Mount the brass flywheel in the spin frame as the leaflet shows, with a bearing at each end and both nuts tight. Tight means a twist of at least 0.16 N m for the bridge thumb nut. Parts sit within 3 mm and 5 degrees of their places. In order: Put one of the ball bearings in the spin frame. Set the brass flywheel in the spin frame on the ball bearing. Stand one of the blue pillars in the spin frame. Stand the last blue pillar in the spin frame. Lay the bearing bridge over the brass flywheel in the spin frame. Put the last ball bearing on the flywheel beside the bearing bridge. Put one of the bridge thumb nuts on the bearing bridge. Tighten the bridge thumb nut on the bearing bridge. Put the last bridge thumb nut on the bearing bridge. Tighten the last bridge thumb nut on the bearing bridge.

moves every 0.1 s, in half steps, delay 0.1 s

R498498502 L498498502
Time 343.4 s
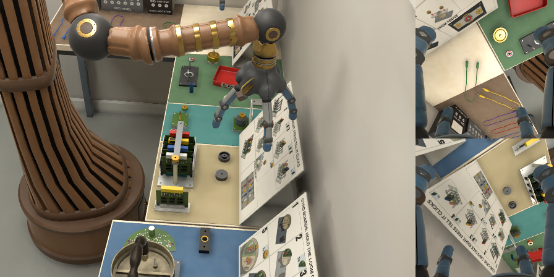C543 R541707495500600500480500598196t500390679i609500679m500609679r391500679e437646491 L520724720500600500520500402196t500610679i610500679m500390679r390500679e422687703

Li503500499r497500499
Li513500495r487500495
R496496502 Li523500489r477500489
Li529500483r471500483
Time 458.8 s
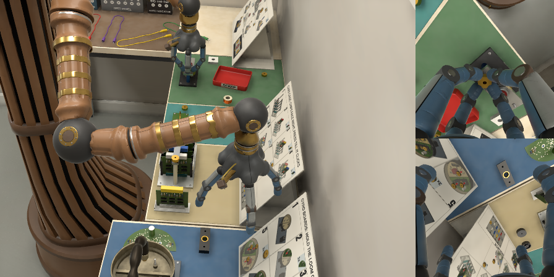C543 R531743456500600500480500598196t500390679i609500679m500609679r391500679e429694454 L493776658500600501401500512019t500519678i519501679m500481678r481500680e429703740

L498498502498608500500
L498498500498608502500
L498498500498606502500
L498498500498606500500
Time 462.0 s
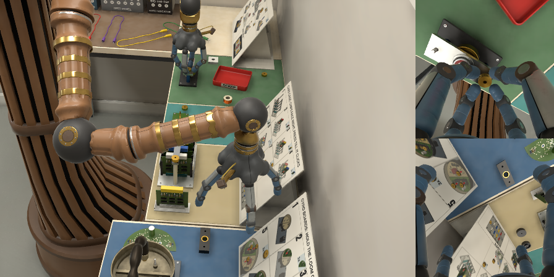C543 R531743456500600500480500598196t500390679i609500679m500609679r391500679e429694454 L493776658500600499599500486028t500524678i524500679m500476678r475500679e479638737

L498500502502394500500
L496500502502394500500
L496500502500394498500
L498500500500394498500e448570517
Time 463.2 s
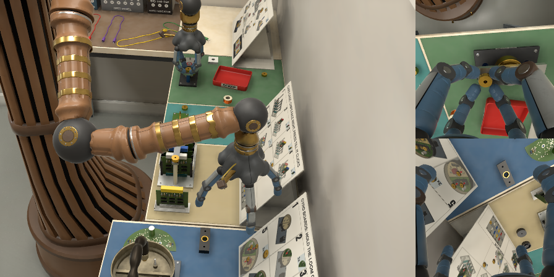C543 R531743456500600500480500598196t500390679i609500679m500609679r391500679e429694454 L493776658499600499424500565028t500524678i525500679m500476678r475500679e437692745

L498500500502394500500
L498500500502394500500e446576453
L498500500502392500500
L498500502500392500500
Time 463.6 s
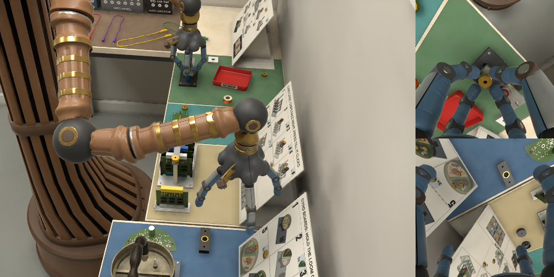C543 R531743456500600500480500598196t500390679i609500679m500609679r391500679e429694454 L493776658500600500401500488028t500524678i525500679m500476678r475500679e423710735

L496502502502394500500
L498500500502394498500e450564427
L498500500502394498500
L498500502502394500500
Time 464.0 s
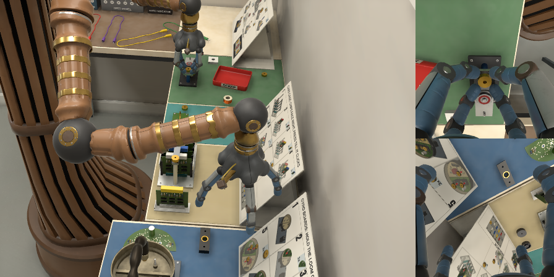C543 R531743456500600500480500598196t500390679i609500679m500609679r391500679e429694454 L493776658500600499441499419028t500524678i525500679m500476678r475500679e410725719

L498500500502394500500t500496500i496500500m500504500r505500500
L498500500502394500500
L496498500502414500500i496500500m500504500r505500500
L496498502502458500500t500496501i495500500m500505500r505500500
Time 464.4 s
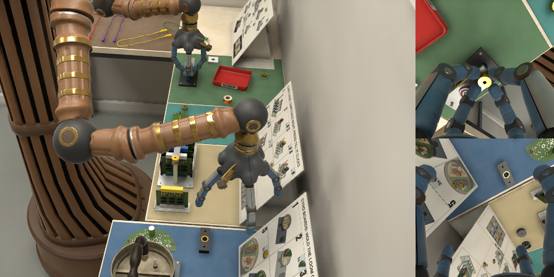C543 R531743456500600500480500598196t500390679i609500679m500609679r391500679e429694454 L493776658500600499509499400023t500521678i522500679m500478679r478500679e403733703

L498500502502490498500i495500500m499500500r500500499
Lt500500499i498500499m499502499r502500499
Lt500497497i495500496m499507496r507500496
L498502500500522500500t500494495i491500494m500512494r513500494
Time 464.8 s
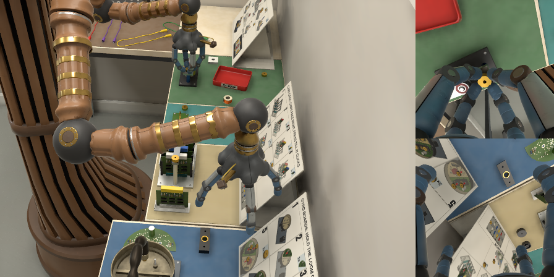C543 R531743456500600500480500598196t500390679i609500679m500609679r391500679e429694454 L493775658500600500529500404022t500520680i520500680m500479680r479500679e401735698

L498500500500564500500i491499495r512500494
L498498502500596500500t500494497e539462586
L498498502500608500500t500494497i490501495m501512494r512498494
L498498502498608500500
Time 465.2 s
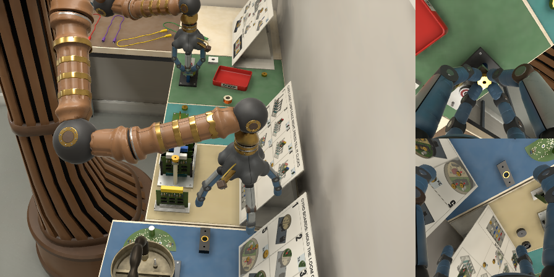C543 R531743456500600500480500598196t500390679i609500679m500609679r391500679e429694454 L493776658500600501486501401019t500519678i519499678m499480679r481501679e406730709

L498498502498606500500i490502495
L498498500498606500500m502511494r512497494
L498498500498608500500e561426576
L498498502498608502500
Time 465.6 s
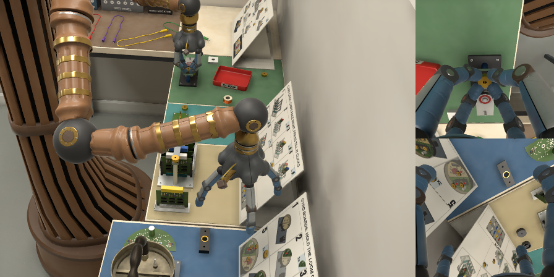C543 R531743456500600500480500598196t500390679i609500679m500609679r391500679e429694454 L493776658500600501412501452019t500519678i519499678m499481679r481501679e421713732

L498498502498606502500
L498498500498606502500
L498498500498608500500
L498498500498608500500
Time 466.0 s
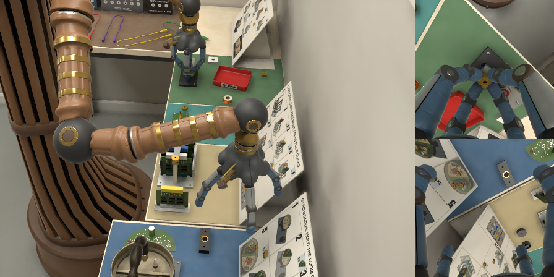C543 R531743456500600500480500598196t500390679i609500679m500609679r391500679e429694454 L493776658500600501405500532019t500519678i519500678m500481678r481501679e434696743

L498498500498606502500
L498498500498606502500e566416520
L498498500498606500500i491502496m503510495r512496494
L498498502498608500500
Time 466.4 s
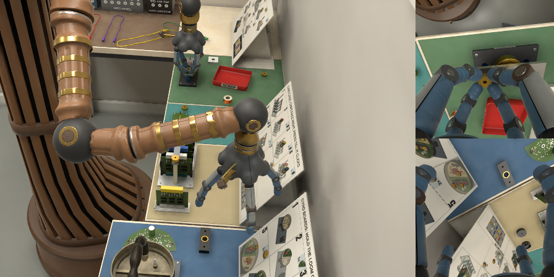C543 R531743456500600500480500598196t500390679i609500679m500609679r391500679e429694454 L493776658500600501459500591019t500519678i519500678m500481678r481501679e449678748

L498498502498608500500
L498498500500606500500
L498498500500606502500i489501494m501510495r511498494
L498498502500606502500
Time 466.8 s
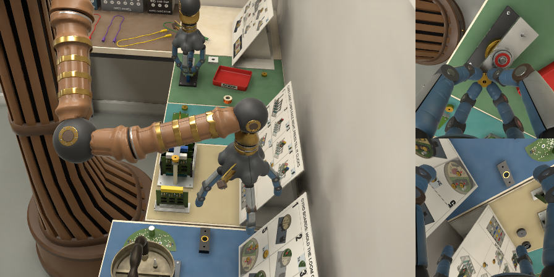C543 R531743456500600500480500598196t500390679i609500679m500609679r391500679e429694454 L493776658500600501539499592019t500520678i520501679m501481678r482500678e462661746

L498498502498606500500e556424477
L498498502498608500500t500493496i489500494m500510495r510500495
L498498502500608500500
L498498502500606500500
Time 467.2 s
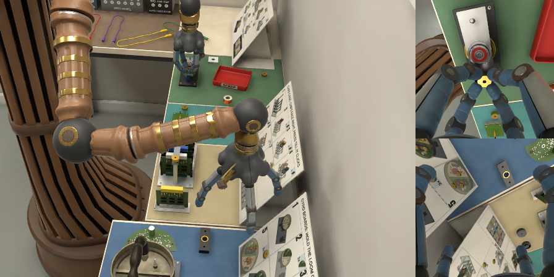C543 R531743456500600500480500598196t500390679i609500679m500609679r391500679e429694454 L493776658500600500594500534019t500519678i520501678m501481678r482500678e474645740

L498498502498606500500
L498498502498606500500
L498496502500606500500
L498496502500608500500t500496498i494500497m501506497r506500497
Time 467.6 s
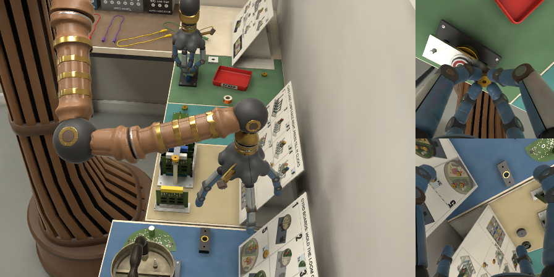C543 R531743456500600500480500598196t500390679i609500679m500609679r391500679e429694454 L493776658500600500593500464019t500519678i520500678m501481678r482500678e482635734

L498498500500608500500t500499500i499500500m500501500r501500500
L500498500500586500500t500501500i501500500m500499500r499500500
L500498502500542500500t500502500i502501500m500499500r498500500
L498498502500510500500t500503500i502501499m501499499r498500499
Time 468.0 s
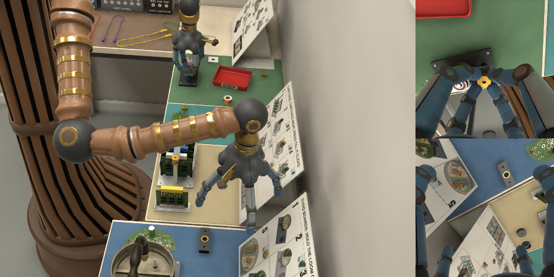C543 R531743456500600500480500598196t500390679i609500679m500609679r391500679e429694454 L493776657500600500539500408022t500520678i521500679m500478680r480500679e491622720

Lt500502500
hold
L498500502500478500500
L498500502500436500500
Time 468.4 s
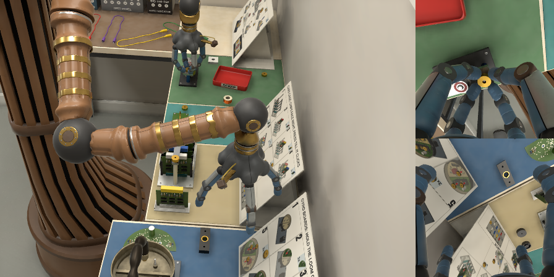C543 R531743456500600500480500598196t500390679i609500679m500609679r391500679e429694454 L493776658500600500539500408025t500522678i522500678m501478679r479500678e491623721

L496500502500404500500
L498500502500394500500
L498500502500392500500
L498500502500392500500t500501501i501500501m499498500r498500501e456564548
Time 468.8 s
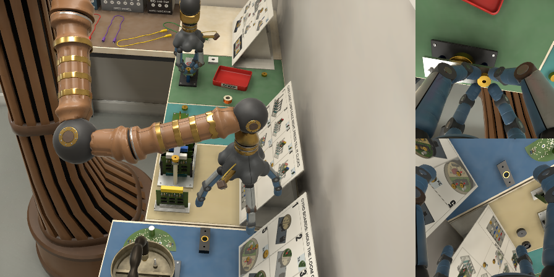C543 R531743456500600500480500598196t500390679i609500679m500609679r391500679e429694454 L493776658499600500590501457025t500522678i523501678m501478679r479500678e481635734

L498500502500394498500
L498500500500394498500t500502501r498500501
L496500500500394500500r498500500
L496500502500394500500
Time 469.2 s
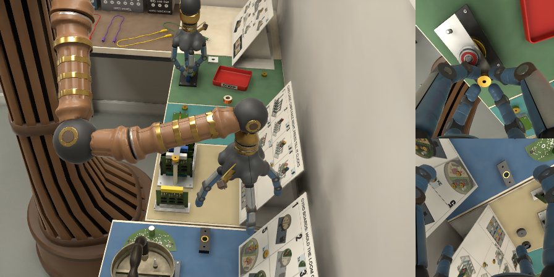C543 R531743456500600500480500598196t500390679i609500679m500609679r391500679e429694454 L493776657500600500593501537028t500523679i524501679m500476679r477500679e470650744

L498500502502394500500e452568522
L498500502502394500500
L498500500500392498500
L498500500500392498500i501499500
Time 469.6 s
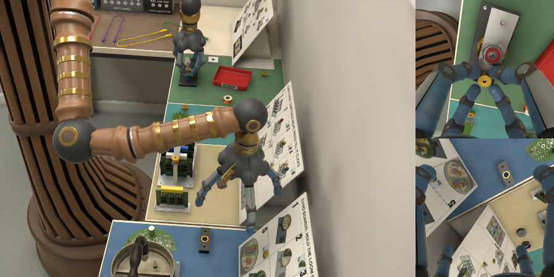C543 R531743456500600500480500598196t500390679i609500679m500609679r391500679e429694454 L493776658499600500546501589029t500524679i524501679m500476679r476500679e461662747

L498500502500394500500
L498500502500394500500e446572495
L498500500502394500500
L498500500502394500500
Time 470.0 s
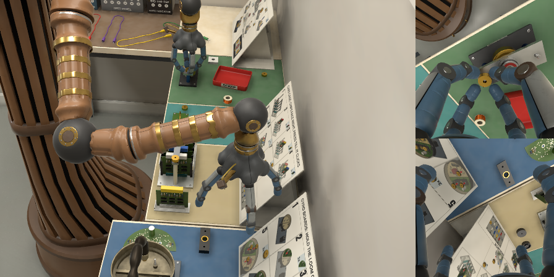C543 R531743456500600500480500598196t500390679i609500679m500609679r391500679e429694454 L493776658500600499466501594029t500524679i524500679m500476679r476500679e447679748

L498500500500394500500
L496500502500394498500
L498500502502394498500
L498500500502392500500
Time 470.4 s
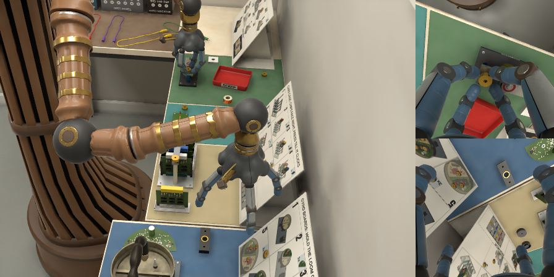C543 R531743456500600500480500598196t500390679i609500679m500609679r391500679e429694454 L493776658500600499404500529029t500524679i525500679m500476679r476500679e429701741

L498500500502392500500e445574447
L498500502502394500500
L498500502502394500500
L498500500500394498500
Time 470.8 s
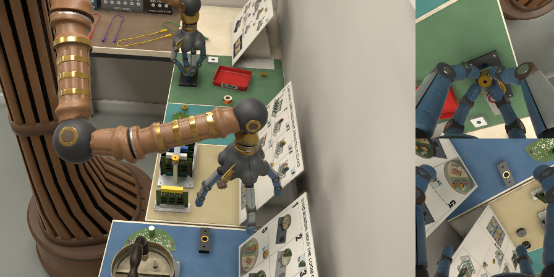C543 R531743456500600500480500598196t500390679i609500679m500609679r391500679e429694454 L493776658499600499414499449029t500524679i525500679m500476679r476500679e416718727

L496500500502394498500
L496500502502394500500e458556414
L498500500502394500500t500495500i495500500m500505500r505500500
L498500500502394500500
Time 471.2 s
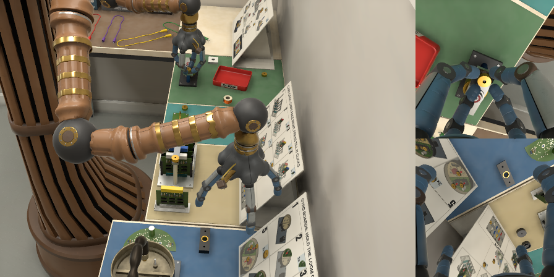C543 R531743456500600500480500598196t500390679i609500679m500609679r391500679e429694454 L493776658500600499479499402029t500524679i525500679m500476679r476500679e405731708

L498500500502414500500t500495500i495500500r505500500
L498498502502458500500t500495500i494500500m500501500r505500500
L498500502502490498500t500499499i498500499m500502499r502500499
Lt500496497i494500496m500507496r506500496
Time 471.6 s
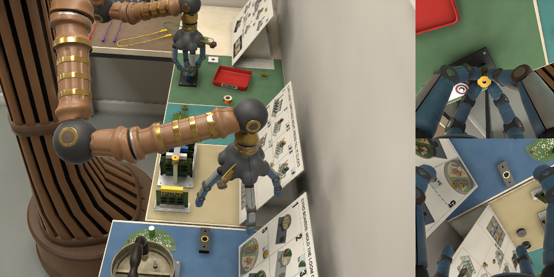C543 R531743456500600500480500598196t500390679i609500679m500609679r391500679e429694454 L493776658500600499528499404021t500519680i520500680m500478680r480500680e401735698

L498500502t500493496i490500494m500512494r510500494
L498500502500520500500t500492495i488500493m500513493r512500493
L498498502500560500500t500492496i489500494m500512494
L498498502500590500500
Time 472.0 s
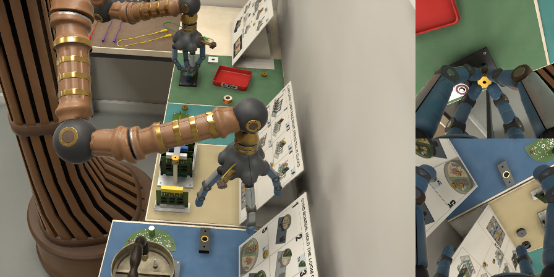C543 R531743456500600500480500598196t500390679i609500679m500609679r391500679e429694454 L493776658500600500516500401019t500518678i519500678m500480678r481500678e403733703

L498498502500600500500
L498498502498602500500e548446591
L498498502498602500500
L498498502498602500500
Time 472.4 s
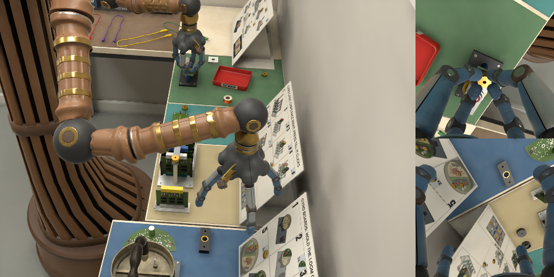C543 R531743456500600500480500598196t500390679i609500679m500609679r391500679e429694454 L493776658500600501444500417019t500518678i519500678m500480678r481501678e413722722

L498498502498602500500
L498498502498602500500
L498498502498602500500
L498498502498602502500e566424552
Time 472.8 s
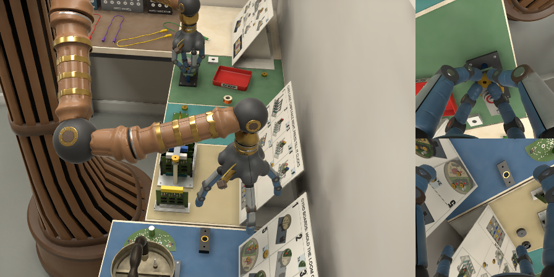C543 R531743456500600500480500598196t500390679i609500679m500609679r391500679e429694454 L493776658500600501402500480019t500518678i519500678m500480678r481501678e425707737

L500496500498600502500
L500498500498600500500
L498498502498602500500i490500495m502510495r511497495
L498496502498602500500
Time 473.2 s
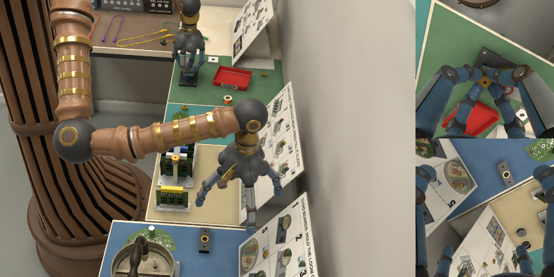C543 R531743456500600500480500598196t500390679i609500679m500609679r391500679e429694454 L493776658500600500416500554019t500519679i519499678m498481678r480503678e438691745

L500498500498602500500i490503495m504511495r511494495e565420518
L498498500498602500500
L498496500498600500500i490506495m505509495
L498498500500600500500t500495497i495503497m503505497r506497497
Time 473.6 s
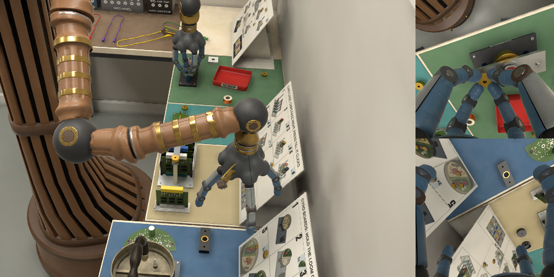C543 R531743456500600500480500598196t500390679i609500679m500609679r391500679e429694454 L493776658500600500469500595018t500519679i519497678m498481678r481503678e449678748

L498498500500602500500t500499500i499501500m501500500r501500500
L498498502500582502500t500500499i501501500m500499500r499502500
L498498502498542502500t500501500i501501500m499498501r498501500
Lt500501499i502501499m500497500r497500500
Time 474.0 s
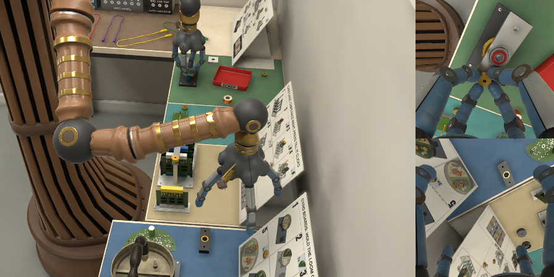C543 R531743456500600500480500598196t500390679i609500679m500609679r391500679e429694454 L493776657500600500542500591021t500521679i521495679m498481678r481503679e461663747

Lt500502499i502501499m500496500r497500500
hold
L498500502t500503500i502501500r497499500
L498504502i502502500m501498500r497498500
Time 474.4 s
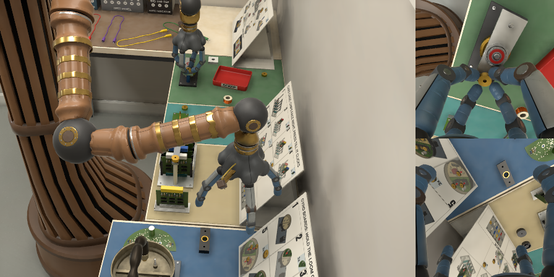C543 R531743456500600500480500598196t500390679i609500679m500609679r391500679e429694454 L493776658499600500543501590027t500523678i523496678m498477678r478503678e461663747

Li502503501m502498500
Lr499498500
Lt500498500i500502501m502501501r502498500
Lt500495500i496501500m501503501r504499500
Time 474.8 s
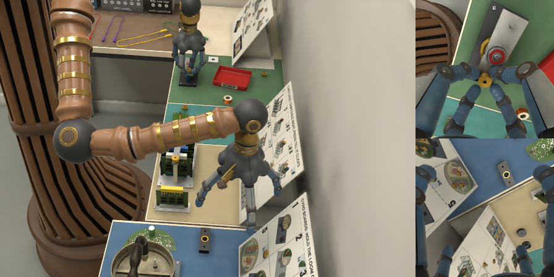C543 R531743456500600500480500598196t500390679i609500679m500609679r391500679e429694454 L493776658499600500543501590030t500525679i525499679m499475678r475501678e460663747

Lm500504500
Lt500495500i495500500m500505500r504500500
Lt500499500i495500500m500505500r504500500
Li498500500m500505500r504500500
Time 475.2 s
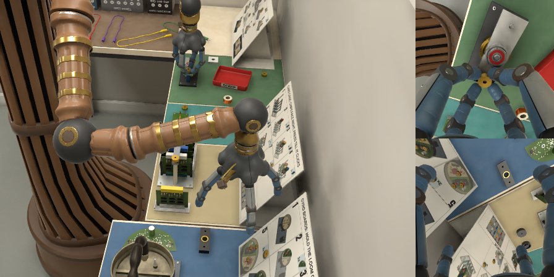C543 R531743456500600500480500598196t500390679i609500679m500609679r391500679e429694454 L493776658499600500543501590022t500520679i521500679m500479679r479500679e460663747

Lt500496498i495500498m500504498r504500498
Lt500487494i484500491m500515491r515500492
Lt500480489i474500484m500525484r525500484
Lt500478487i470500480m500529481r529500481
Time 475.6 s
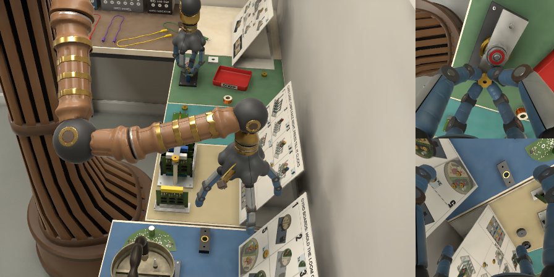C543 R531743456500600500480500598196t500390679i609500679m500609679r391500679e429694454 L493776658499600500543501590018t500519679i519500679m500481679r481500679e460663747

hold
Lr527501482
Lm499528481
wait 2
L498498500500520498500
L498498500500542498500
L498498500500548500500
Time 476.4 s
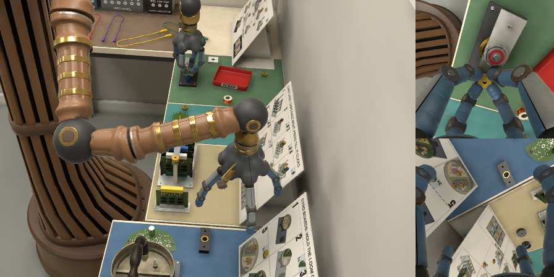C543 R531743456500600500480500598196t500390679i609500679m500609679r391500679e429694454 L493776658500600500553500585017t500518679i518499678m499482678r482501678e463660746

L498498500500548500500
L498498500498550500500i473504482m504527482r527497482e529462487
L500498500498550500500i474506483m507527483r528495482
L498498500500550500500i474509483m509527482r527493482
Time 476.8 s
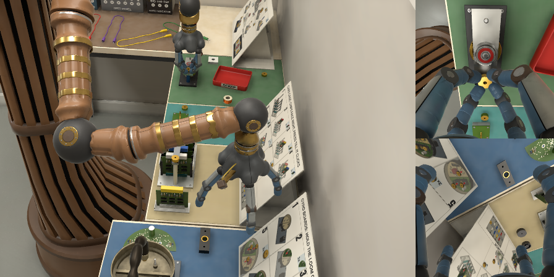C543 R531743456500600500480500598196t500390679i609500679m500609679r391500679e429694454 L493777658500600500580500560016t500518678i517494677m494482678r482505677e469652744

L498498500500550500500i473511482r526491483
L498498502500550502500i473514482m511526483r524489484
L496498502498546500500t500481488i473516482m513526483r524487484
L496498502498528500500i473518482r524486484
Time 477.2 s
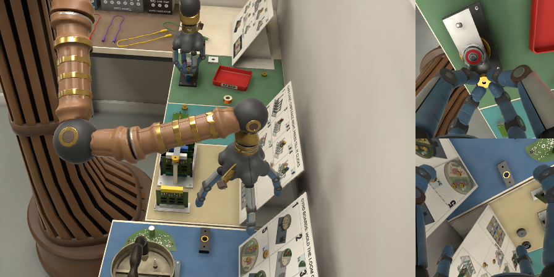C543 R531743456500600500480500598196t500390679i609500679m500609679r391500679e429694454 L493777658500600500596500527015t500517678i517491677m493483677r484507677e474646741

Li473520481m515526482r523484484
hold
L498498502500502500500t499481488i472522481m516526482r523482484
Lt499485491i477514485m508521487r519490488
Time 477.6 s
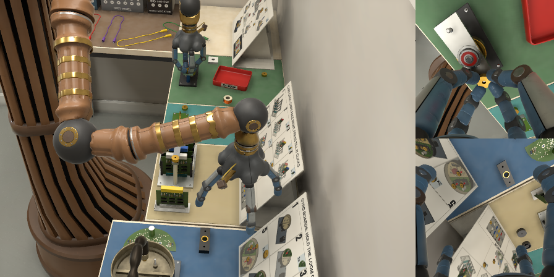C543 R531743456500600500480500598196t500390679i609500679m500609679r391500679e429694454 L493777657500600500598500520015t500518678i518492678m494483677r484506677e475645740

Lt500495497i492504496m504507496r506496496
Lt500501500i500499500m499500500r500501500
Lt500501500i501500500m500499500r499500500
Lt500502500i502501500m500498500r498500500
hold
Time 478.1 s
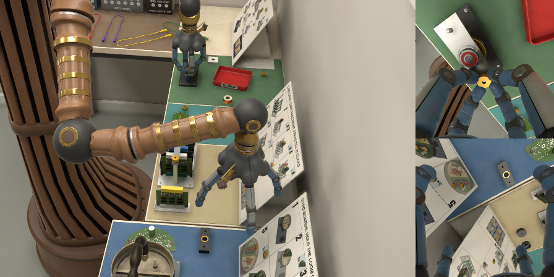C543 R531743456500600500480500598196t500390679i609500679m500609679r391500679e429694454 L493776658500600500598500519019t500520679i520491678m493481678r482508677e475645740

hold
Lr499499499
L498498502t500502500i502500500m501498500r498499500
L498494502t500503500
L496492502
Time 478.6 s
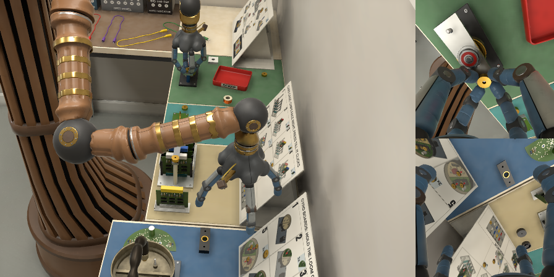C543 R531743456500600500480500598196t500390679i609500679m500609679r391500679e429694454 L493776658500600500598500519023t500522678i521492678m493479678r480507677e475644740

Li502502500m502498500r498498501
L498498502t500501500i502505500m504497500r497496501
Li502506501m505497501r496495502
Lt500501500i502505501
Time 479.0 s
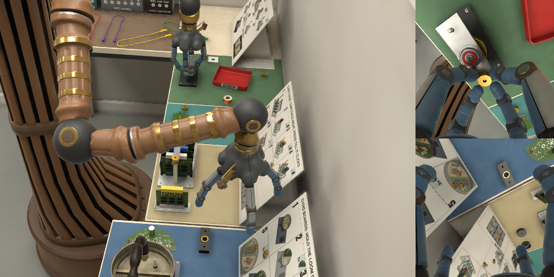C543 R531743456500600500480500598196t500390679i609500679m500609679r391500679e429694454 L493775658500600500598500519028t500524678i524495678m496477678r478504678e475644740

L498494500t500504501i504503501m502496501r495497501
L498474500t500507500i506502500m501494500r493498500
L502450502500498500500t500506500m501494500r494499500
L518432506500486500500
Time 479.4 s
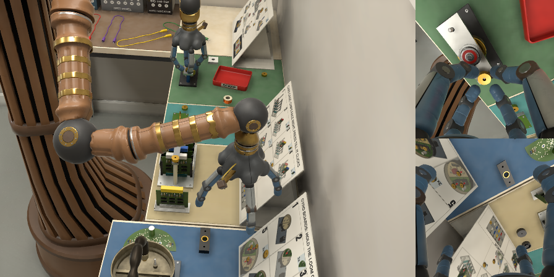C543 R531743456500600500480500598196t500390679i609500679m500609679r391500679e429694454 L493772658500600500598500519037t500529679i528500679m499472678r472500679e474640741

L539430510498470500500
L567456514498448498500e493482507
L591486518498430498500e500510498
L603500517498424498500
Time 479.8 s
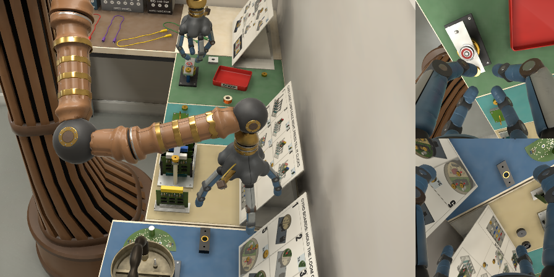C543 R531743456500600500480500598196t500390679i609500679m500609679r391500679e429694454 L504760660501600500588499547042t500531679i530500679m500469679r470500679e473635743

L603500519500424496500
L601498519502424496500
L601498519500424496500e520530474
L601498519501424494500e523524472
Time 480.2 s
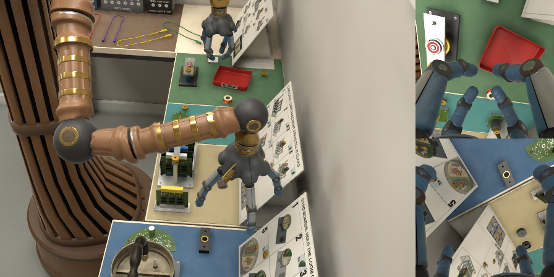C543 R532743456500600500480500598196t500390679i609500679m500609679r391500679e429694454 L528760664502600501547498588042t500531679i530500679m500469679r470500679e475642740

L601498521503424494500e529524462
L601500519502424496500e534526455
L603500519504424496500e537528447
L603500519504424496500e539522441
